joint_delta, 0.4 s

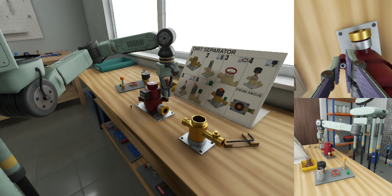R joints -34 99 81 103 80 97 50, 696 -151 95, 0 0 -100, -87 49 0, 8. Torso joints 613. Base. Camera 178 -501 390, 65 61 -45, 65 -75 -7

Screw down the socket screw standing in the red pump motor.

R495481484506511516856499 B500500500
